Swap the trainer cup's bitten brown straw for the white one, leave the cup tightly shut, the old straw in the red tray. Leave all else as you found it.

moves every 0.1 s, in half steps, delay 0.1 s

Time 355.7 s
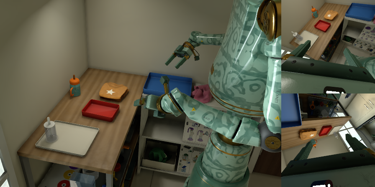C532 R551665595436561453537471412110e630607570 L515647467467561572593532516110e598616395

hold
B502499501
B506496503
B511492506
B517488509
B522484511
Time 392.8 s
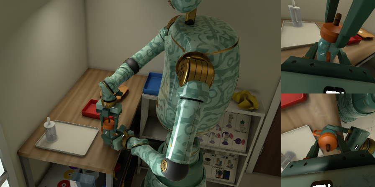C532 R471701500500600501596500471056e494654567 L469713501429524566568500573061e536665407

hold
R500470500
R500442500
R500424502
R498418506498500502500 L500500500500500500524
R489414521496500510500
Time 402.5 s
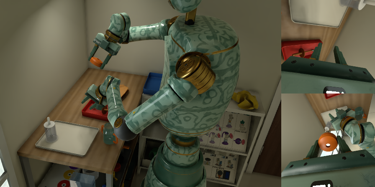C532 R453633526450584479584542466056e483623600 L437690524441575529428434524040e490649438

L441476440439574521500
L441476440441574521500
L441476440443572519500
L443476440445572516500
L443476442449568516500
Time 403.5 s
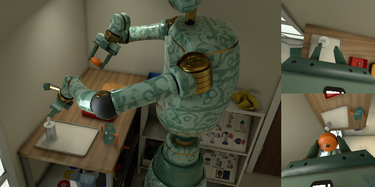C532 R453633526450584479584542466056e483623600 L406685497450584521534496594040e477620430

L490526504492510500500
hold
L500500500
hold
hold
L490518500500500500490
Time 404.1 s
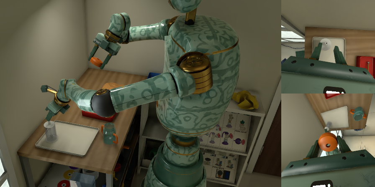C532 R453633526450584479584542466056e483623600 L404689497451585520538499593040e477622433

L480536501
L478538501498500500500
L480530499
L490518498
L498504498500500502500
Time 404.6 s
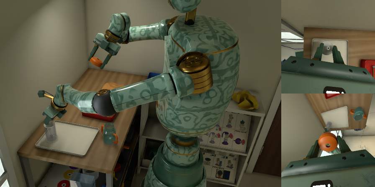C532 R453633527450584479584542466056e483623600 L400696497452585520538500593030e477626440

hold
L500498500500500500478
hold
hold
hold
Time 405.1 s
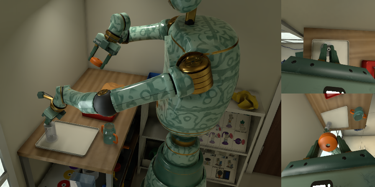C532 R453633526450584479584542466056e483623600 L399697497451585520538500593010e477626440

L502496500
L502476500
L500454500
L500436500
L502430500
L502424500
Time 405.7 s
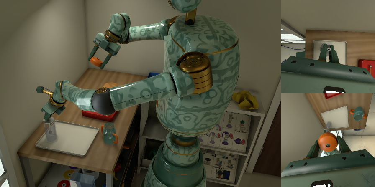C532 R453633526450584479584542466056e483623600 L399689497451585520538500593010e476622437

L502430500
L500444500
L500460500
L500478502
hold
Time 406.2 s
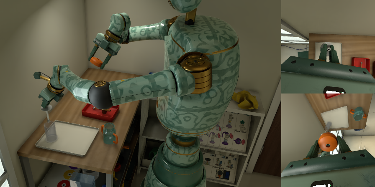C532 R453633526450584479584542466056e483623600 L399672497451585520538500593010e475614433

hold
hold
L536498500500504502500e505488472
L570498503500506502500e510488452
L596496502500508500500
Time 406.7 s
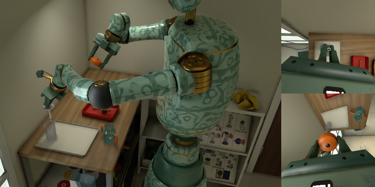C532 R453633527450584479584542466056e483623600 L406671498451585521540500592010e475612428

L610498503500512498500
L616498503500512500500
L616500503500512500500
L616500503500512498500
L618500505500512498500
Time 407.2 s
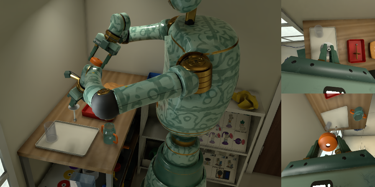C532 R453633526450584479584542466056e483624600 L433671498453584526549500587010e479611417

L616498505500512500500
L616500503500512500500
L614508503500510498500
L602520504500510498500
L568548503
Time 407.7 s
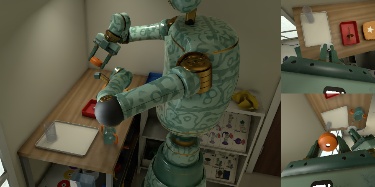C532 R453633526450584479584542466056e483623600 L464672499456584531557500582010e483613411

L530576503
L508586502
L502578500
L502556500
L502540500
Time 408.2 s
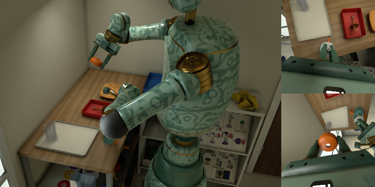C532 R453633526450584479584542466056e483623600 L470692500457585531559500581010e486628413

L500530500
L500524500
L502514498
L502504500
hold
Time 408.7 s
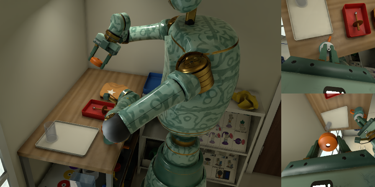C532 R453633526450584479584542466056e483623600 L470697500457584531559500581010e487631413

R500500500
L500500500
hold
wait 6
L500500500500500500530
hold
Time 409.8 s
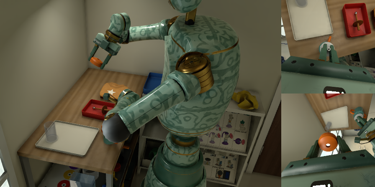C532 R453633526450584479584542466056e483624600 L470697500457585531559500581028e487631413

hold
hold
L502498500500500500540
L506500496506504508540
L514502489515508517515
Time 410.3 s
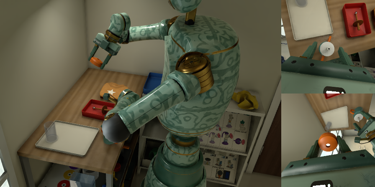C532 R453633527450584479584542466056e483623600 L470697500456583533560500580080e488631412

L519504483519510523500
L519502483521510525500
R506516492502500496500 L515502485523508527500
R515542479505500488500 L512506489521508527500
R523566467509500482500 L508514494521506527500
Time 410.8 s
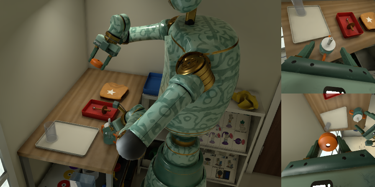C532 R455637524454586480586539467056e482625598 L475699496442563552567500575085e502638400

R530580457511500476500 L502520500523504527500
R532588453511500474500e496534448 L496526504525502527500
R532590455511500474500e502542446 L492530506523500525500
R534588454511500474500e506542446 L490532508523500525500
R534586454511500474500e508540444 L486534511523500525500
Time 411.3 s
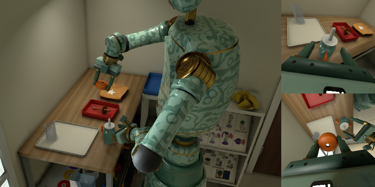C532 R463661512476597490593520470056e482633585 L473707497431536563568500573085e514649400

R534588452511500474500e511544441 L485534517517502519500
R532588453511500476500 L481528521509500512477
R528584459509500478500 L483516517
R525580469505500482500 L492506508500500500475
R515570481504500490500
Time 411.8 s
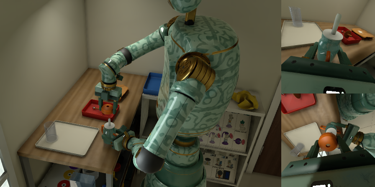C532 R470683501497600499596502471056e485642572 L470713501429524566568500573061e515656406

R506556494
R500536498e524528497
hold
hold
hold
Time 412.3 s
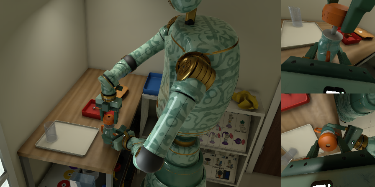C532 R471693499500600500596500471056e490650568 L470713501429524566568500573060e515656407

R500502502
R500516502
R498530504
R498534502
R500530502
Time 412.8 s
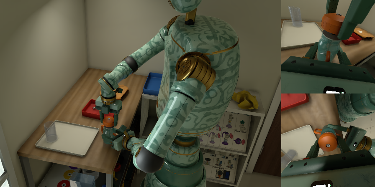C532 R471699500500600501596500471056e493653568 L470713501429524566568500573060e515656407

R502524500
R500518500498504500500
R500510500498518500500
R500506500500536500500
R500506500500558500500e508508498
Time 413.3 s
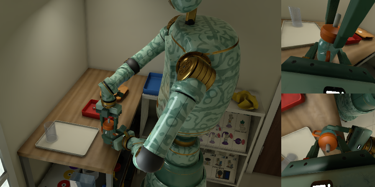C532 R471702500500600500591500459056e494654568 L470713501429524566568500573060e515656407

R500506500500576500500
R500506500500592500500
R500506500498602500500
R498506500500604500500e510512500
R498506500500604500500
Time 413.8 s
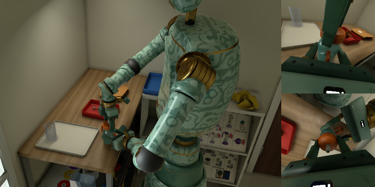C532 R471702500501600500530500405056e496656567 L470713501429524566568500573060e515656407

R498504500500606502500
R498504502500608502500e512508499
R498504502500606502500
R498504502500606502500
R498504502500606502500
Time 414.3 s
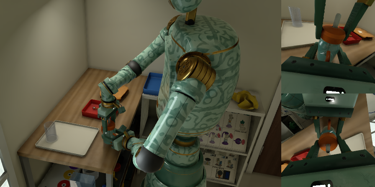C532 R471703500501600500445500416056e497657566 L470713501429524566568500573060e515656407

R498504502500606500500e512510495
R498504502500606500500
R498504502502606502500
R498504502502606502500
R498504502500606500500e512512493
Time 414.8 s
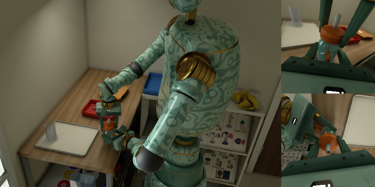C532 R471703500501600500400501499056e499659566 L470713501429523566568500573060e515656407

R498504502500606500500
R498504502502606500500
R500504502502608500500
R500504502500606500500e518512491
R500504502500606500500
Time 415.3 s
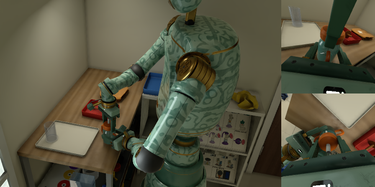C532 R471703500500600500444500583056e502661564 L470713501429524566568500573060e515656407

R500504502500606500500
R500504500500606500500
R500504500500602500500
R500504500500588500500e519512487
R500502500500570500518
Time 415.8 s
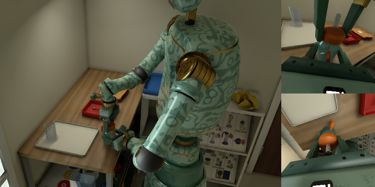C532 R471703500500600500535500594056e506664561 L470713501429524566568500573060e515656407

R500502500500540500500
hold
hold
R500498500500498500500
R500496500500486500500
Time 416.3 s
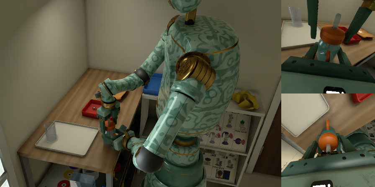C532 R471703500500600500557500582074e508665560 L470713501429524566568500573060e515656407

R500494500500468500500
R500496500500444500500
R502498500500424500500
R502500500500412500500
R500500502500402500500
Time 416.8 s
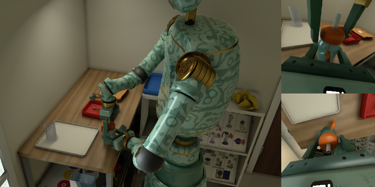C532 R471703500500600500503500600074e505663562 L470713501429524566568500573060e515656407

R500500502500398500500
R500500500500396500500e490494506
R500500500500394500500
R500498500500396500500
R500498500500396500500
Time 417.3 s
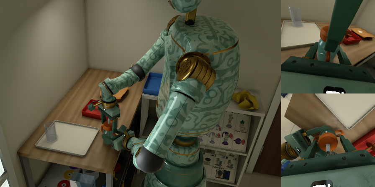C532 R471703500500600500419500559074e501661564 L470713501429524566568500573060e515656407

R500500500500396500500e492494504
R502500500500396500500
R502500500500396500500
R500498500500396500500
R500500500500398500500e496496502
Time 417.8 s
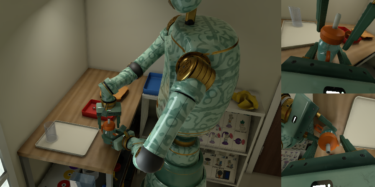C532 R471703500500600500403500475074e499659566 L470713501429524566568500573060e515656407

R500500502500398500500
R500500502500396500500
R500500500500394502500
R500498500500398502500e496498502
R502498500500398500500
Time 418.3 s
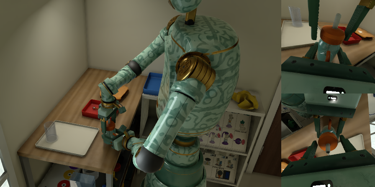C532 R471703500500600500475500403074e497657567 L470713501429524566568500573060e515656407

R502500500500396500500
R500500500500398500500
R500498500500398500500e498496502
R500498500500396500500
R502500500500398500500
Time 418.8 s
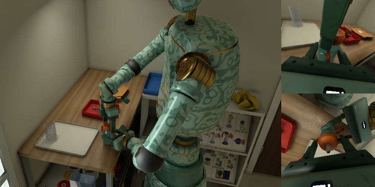C532 R471703500500600500566500425074e496656567 L470713501429524566568500573060e515656407

R500500500500412500500
R500500500500432500500
R500500500500462500500
hold
hold
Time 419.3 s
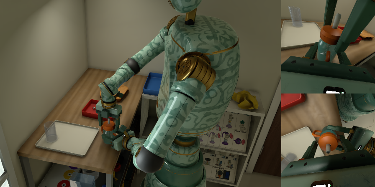C532 R471703500500600500595500468074e495655568 L470713501429524566568500573060e515656407

R502498500500500500466
hold
hold
hold
R500500500500504500500e506506500
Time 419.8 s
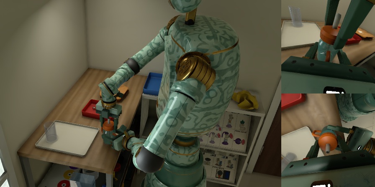C532 R471703500500600500595500468057e495655568 L470713501429524566568500573060e515656407

R500500500500518500500
R500500500500536500500
R500500500500558500500
R500500500500576500500
R500500500500592500500e508508500
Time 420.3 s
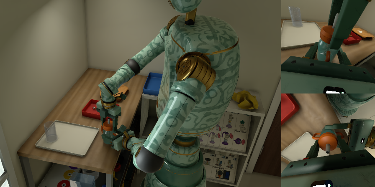C532 R471703500500600501579500438057e495655567 L470713501429524566568500573060e514656407

R500500500500602500500
R500500500500608500500
R500500500500608500500
R500500500500608502500e510510498
R500500500500606502500
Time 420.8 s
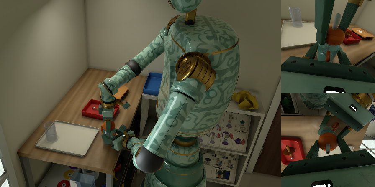C532 R471703500501600500483501401057e497657567 L470713501429524566568500573060e514656407

R500500500500606502500
R500500500500608502500
R500500500500608502500e512508495
R500500500500608500500
R500500502500608500500
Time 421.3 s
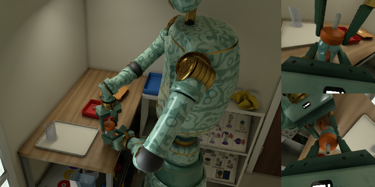C532 R471703500501600500412501453057e499658566 L470713501429523566568501573060e515656407

R500500502500608502500e512510493
R500500500502608502500
R500500500502606500500
R500500500502608500500
R500500500500608500500e514512491
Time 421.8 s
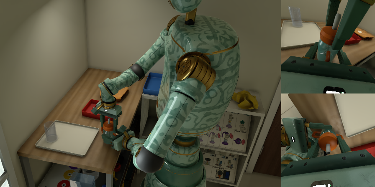C532 R471703500501600500418501557057e502661564 L470713501429524566568500573060e515656407

R500500500500610502500
R500500500502606500500
R500500500502594500500
R500500500500578500500e516508489
R502500500500562500500
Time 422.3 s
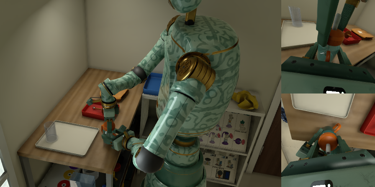C532 R471704500500600500489500599057e505663562 L470713501429524566568500573060e515656407

R502500500502546500500
R500500500502536500500
R500500500500526500500
R500500500500518500500
hold
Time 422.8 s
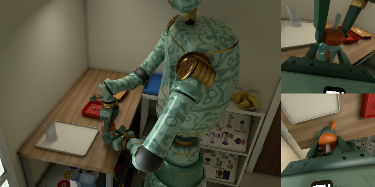C532 R471704500500600500521500598057e507664561 L470713501431524568570500571060e514655406

hold
R500500500500506500521
R500500500500498500500 L500500500500492500524
R500500500500480500500 L500500500
R500500500498458502500 L502498498
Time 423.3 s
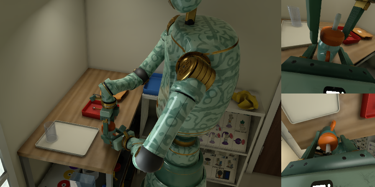C532 R471704500500600500519500598078e507664561 L470713501430524567569500572083e514656407

R500500498490442510500 L515488485
R500500498481434521500 L533478469
R500500498475430529500 L548468458498500498500
R500500498477428533500 L554462452494500496500
R500500496482430537500 L550458452490500490500
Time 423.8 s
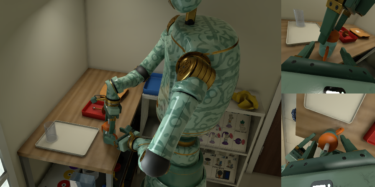C532 R471704499485597480454511588078e509666574 L479707492429527566568500573084e520650397

R498498496484436541500 L546454456485500483500
R500496498484448541500 L542452460481500479500
R500496498482460537500 L540454464479500479500
R500498498475478531500 L533464473483502483500e503452470
R500496496473492523462 L525474481489502486500
